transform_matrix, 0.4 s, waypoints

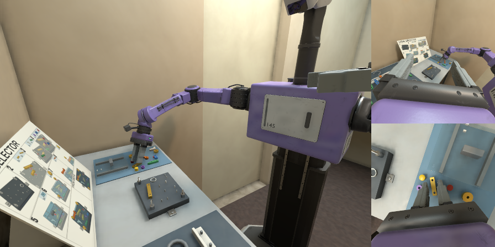R 537 -462 31, 43 15 -89, 31 -95 0, 24. L 446 145 402, 39 -92 -9, -92 -39 -3, 94. Base. Camera 822 230 429, -61 -73 -31, -76 65 -2
right matrix: 0.848 0.314 0.426 0.537 0.278 -0.949 0.145 -0.462 0.450 -0.005 -0.893 0.031; gripper: 0.024
left matrix: 0.008 -0.921 0.389 0.446 -0.097 -0.388 -0.917 0.145 0.995 -0.030 -0.093 0.402; gripper: 0.094
base: 0.000 0.000 0.000

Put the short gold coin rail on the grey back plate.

right matrix: 0.848 0.313 0.427 0.537 0.278 -0.950 0.145 -0.462 0.451 -0.005 -0.893 0.018
left matrix: 0.008 -0.921 0.389 0.446 -0.097 -0.388 -0.917 0.145 0.995 -0.030 -0.092 0.402
